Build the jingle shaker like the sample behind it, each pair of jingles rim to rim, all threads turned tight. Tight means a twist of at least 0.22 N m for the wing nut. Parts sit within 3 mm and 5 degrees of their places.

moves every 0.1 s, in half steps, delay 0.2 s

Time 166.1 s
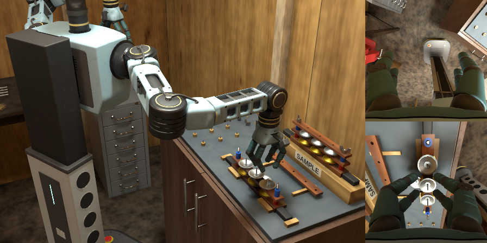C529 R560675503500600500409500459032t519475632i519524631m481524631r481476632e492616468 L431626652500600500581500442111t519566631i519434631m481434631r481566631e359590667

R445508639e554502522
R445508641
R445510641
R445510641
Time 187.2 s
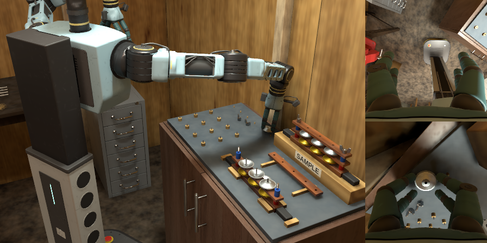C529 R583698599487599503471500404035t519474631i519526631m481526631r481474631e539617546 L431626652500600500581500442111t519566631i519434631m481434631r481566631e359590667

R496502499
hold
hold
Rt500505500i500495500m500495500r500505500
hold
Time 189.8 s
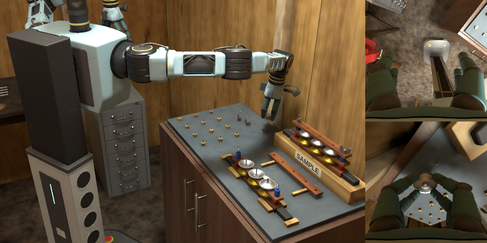C529 R581682594489599505462500407022t519480631i519518631m481517632r481480631e540609532 L431626653500600500581500442111t519566631i519434631m481434631r481566631e359590667

R457494356497540497500
R455496356497540497500i500490497
R455496356494540498500
R455496356494540498500e415526391
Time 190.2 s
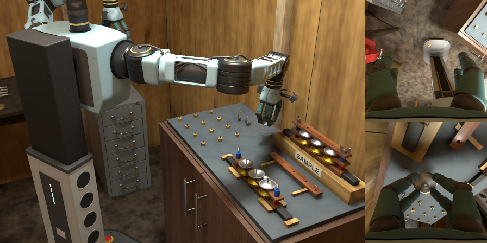C529 R574677570493600505442501419022t519480631i519518631m481517632r481480630e534609505 L431626652500600500581500442111t519566631i519434631m481434631r481566631e359590667

R457496356494540498500
R455498356495540497500
R455498356493540496500
R457498356492536498500e394508433
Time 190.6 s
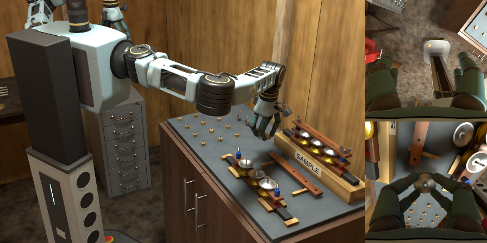C529 R566677542497600504422501438022t519480631i519519631m481517632r481480630e514613480 L431626652500600500581500442111t519566631i519434631m481434631r481566631e359590667

R458496361492532498500e396506446
R464504383494522498500e415506463
R474514417496512499500
R485520453
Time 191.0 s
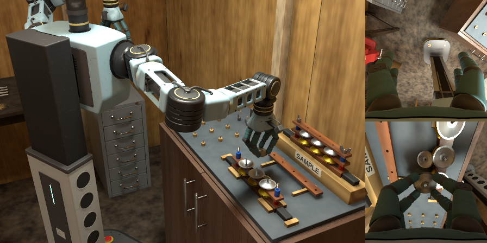C529 R559677517500600501410501456022t519480631i519519631m481517632r481480630e496615470 L431626652500600500581500442111t519566631i519434631m481434631r481566631e359590667

R493514480
hold
hold
hold
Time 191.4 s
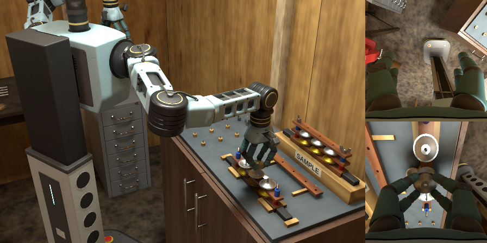C529 R556679509500600500409500459022t519480631i519519631m481517632r481480630e492615468 L431626652500600500581500442111t519566631i519434631m481434631r481566631e359590667

hold
R496502499498500501500
R496506499
R496508501496500501500
R496510501496500501500
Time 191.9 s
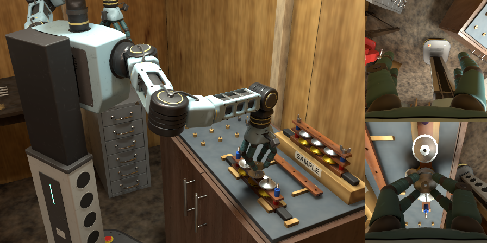C529 R556680509499600499409499459022t519480631i519519631m481517632r481480630e492615468 L431626652500600500581500442111t519566631i519434631m481434631r481566631e359590667

R498510501
R498510499
R498508499
R498508499
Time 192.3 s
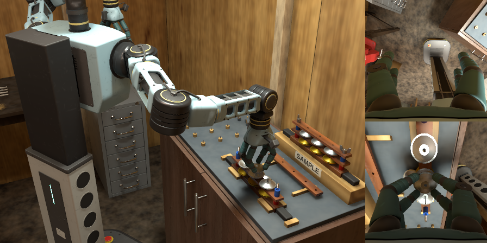C529 R556682509499600497409498459022t519480631i519519631m481517632r481480630e493614469 L431626652500600500581500442111t519566631i519434631m481434631r481566631e359590667

R498510499
R498510499
R496510499
R496510499
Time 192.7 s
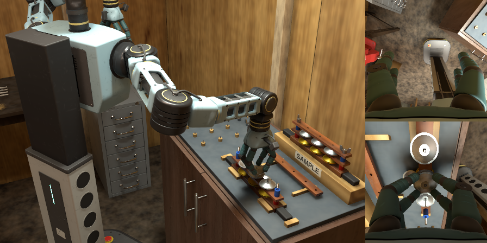C529 R556684509499600497409498459022t519480631i519519631m481517632r481480630e494614469 L431626652500600500581500442111t519566631i519434631m481434631r481566631e359590667

R496510499
R498508499
hold
hold
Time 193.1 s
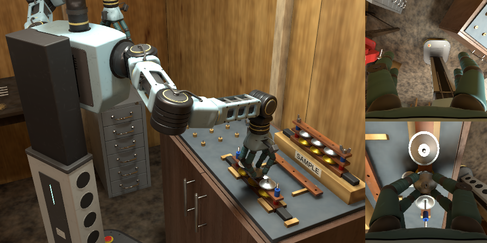C529 R556686509499600497409498459022t519480631i519519631m481517632r481480630e494614469 L431626652500600500581500442111t519566631i519434631m481434631r481566631e359590667

hold
Ri500491497r500507498
Rt499502499i500497498m500496497r500502499
Rt499491500i500509500m500510500r500491501
Rt499484500i500517500m500519500r500484501
Rt500483500i500518500m500521500r500483501
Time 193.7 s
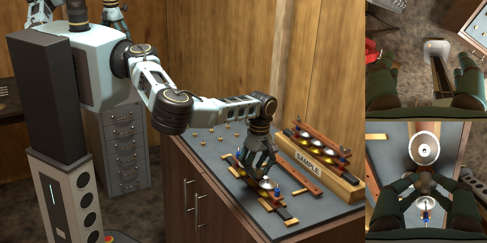C529 R556686509499600497409498459022t519480631i519519631m481517631r481480630e494614469 L431626652500600500581500442111t519566631i519434631m481434631r481566631e359590667

Rt500489500m500514500
Rt500496500i500506500
Rr500498500
hold
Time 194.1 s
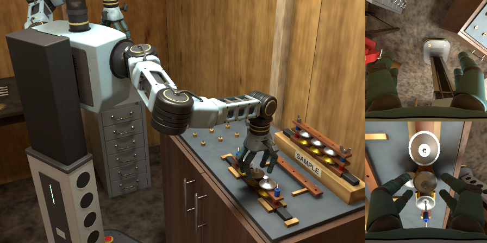C529 R556686509499600497409498459056t519463631i519535631m481536631r481464631e494614469 L431626652500600500581500442111t519566631i519434631m481434631r481566631e359590667

hold
R498496499
R498482499e496506499
R498466499500498500500
R501456502500480500500
R505456505500460500500
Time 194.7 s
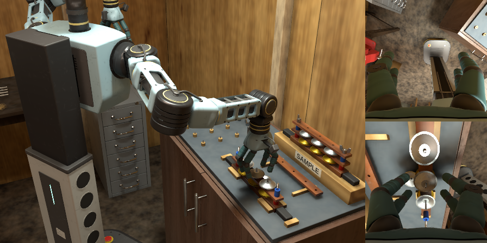C529 R556685509499600497409498459058t519463631i519537631m481537631r481463631e494614469 L432626652500600500581500442111t519566631i519434631m481434631r481566631e359590667

R512466511500442500500e512492503
R517480515502432501500e519498507
R522494518501428502500e528502511
R524504519500428500500
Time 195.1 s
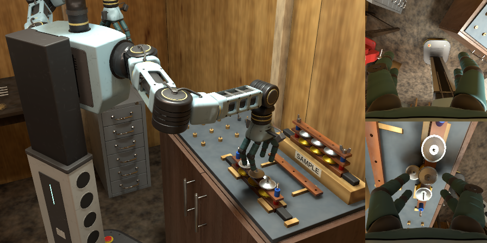C529 R558678511500600497426498433058t519463631i519537631m481537631r481463631e495613469 L431626652500600500581500442111t519566631i519434631m481434631r481566631e359590667

R522510518500428500500
R520514518502428501500
R518516517502428501500e527498513
R519518515502428501500e524504512
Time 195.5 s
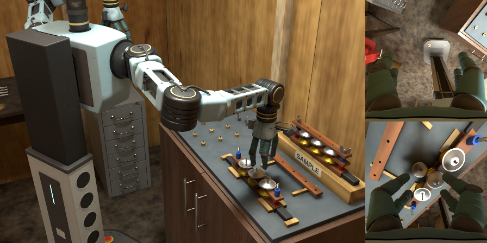C529 R562679514500600497457498410058t519463631i519537631m481537631r481463631e500613471 L432626652500600500581500442111t519566631i519434631m481434631r481566631e359590667

R517522515502428499500e522504512
R515524512502428499500e520502511
R512526511502428501500e520500511
R510528509502432501500e518502511
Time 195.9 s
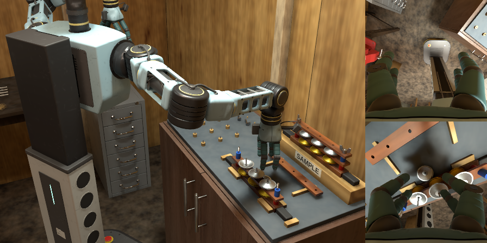C529 R566683517500600499501499400058t519463631i519537631m481537631r481463631e504613473 L431626652500600500581500442111t519566631i519434631m481434631r481566631e359590667

R507532506502448501500e518500511
R503532505501470498500
R499522502501486498500
hold
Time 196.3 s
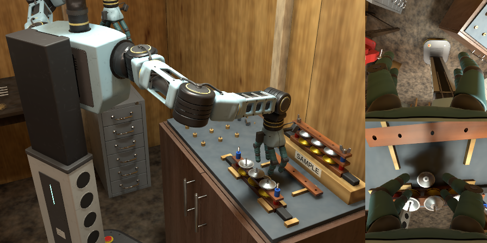C529 R568688518500600500538500407058t519463631i519537631m481537631r481463631e508613475 L431626652500600500581500442111t519566631i519434631m481434631r481566631e359590667

hold
hold
R498508499
R498520499
R498532499
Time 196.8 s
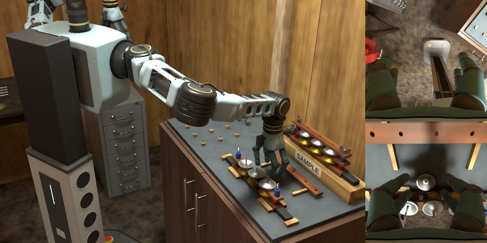C529 R568691518500600500541500409058t519463631i519537631m481537631r481463631e509613476 L431626652500600500581500442111t519566631i519434631m481434631r481566631e359590667

R498538501
R498534499
R498526499
R498514499
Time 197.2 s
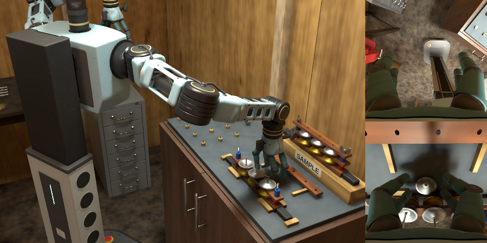C529 R568697519500600500541500409058t519463631i519537631m481537631r481463631e511613477 L432626652500600500581500442111t519566631i519434631m481434631r481566631e359590667

hold
hold
hold
Rt500505500i500495500m500495500r500505500
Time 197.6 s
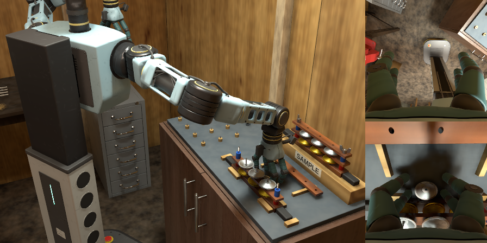C529 R568699519500600500541500409058t519463631i519537631m481537631r481463631e511613478 L431626652500600500581500442111t519566631i519434631m481434631r481566631e359590667

hold
Rt500505500i500495500r500505500
Rt500505500i500495500m500495500r500505500
Rt500501500i500498500m500498500r500502500
Rt500505499i500493499m500492499r500507499
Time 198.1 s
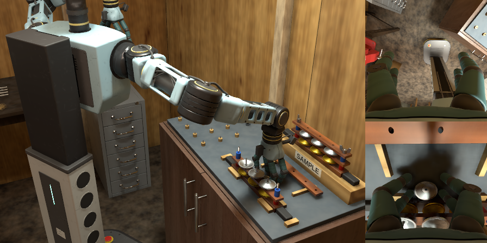C529 R568699519500600500541500409049t519467631i519533631m481533631r481467631e511613478 L431626652500600500581500442111t519566631i519434631m481434631r481566631e359590667

Rt500502500i500497500m500497500r500503500
Rt500503500i500495499m500495499r500505499
Rt500503500i500495499m500494499r500506499
R503498503t500500501i500501500m500499500r500501500
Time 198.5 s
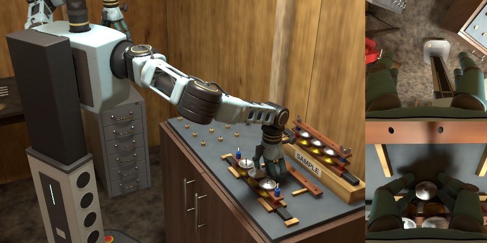C529 R568699519500600500541500409040t519472631i519528631m481529631r481471631e511613478 L431626652500600500581500442111t519566631i519434631m481434631r481566631e359590667

R509498504t500499500m500501500
R514500508r500498501
R516500508
R516500508r500498500
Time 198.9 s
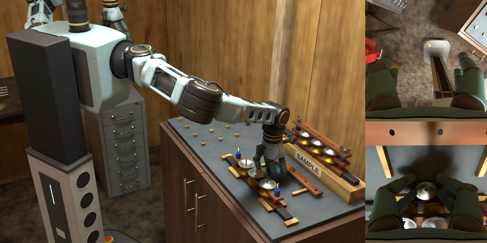C529 R570699519500600500541500409038t519472631i519527631m481527631r481473631e513613479 L431626652500600500581500442111t519566631i519434631m481434631r481566631e359590667

R514498508r500499500
R509498504500500500500
hold
Rr500501500
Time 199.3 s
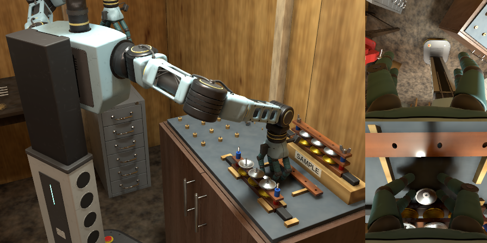C529 R573699521500600500541500409040t519472631i519528631m481528631r481471631e515613481 L432626652500600500581500442111t519566631i519434631m481434631r481566631e359590667

hold
hold
R492498498t500494500i500506500m500506500r500494500
R489498495e491508494
R483498494
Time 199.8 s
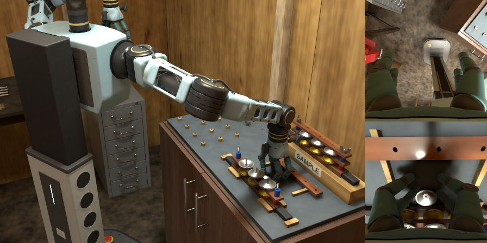C529 R573699521500600500541500409040t519472631i519528631m481528631r481472631e516613481 L431626652500600500581500442111t519566631i519434631m481434631r481566631e359590667

R481498493
R482498491
R482498491
R484500492
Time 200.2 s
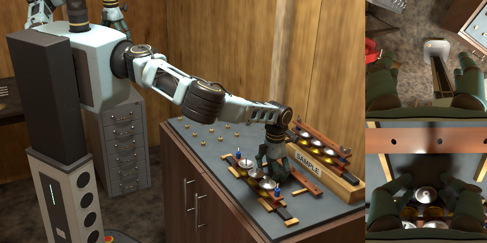C529 R571699520500600500541500409051t519466631i519533631m481533631r481466631e514613479 L431626652500600500581500442111t519566631i519434631m481434631r481566631e359590667

R485500494
hold
R492498498
R496498499
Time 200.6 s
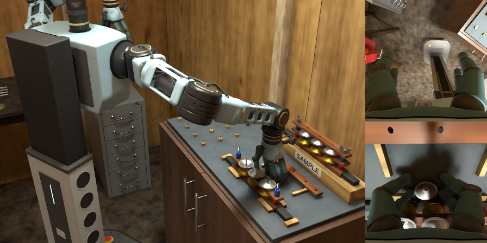C529 R568700518500600500541500409051t519466631i519533631m481534631r481466631e511613478 L431626652500600500581500442111t519566631i519434631m481434631r481566631e359590667

hold
hold
Rt500512500i500488500m500488500r500512500
hold
Rt500508500i500492500m500492500r500508500
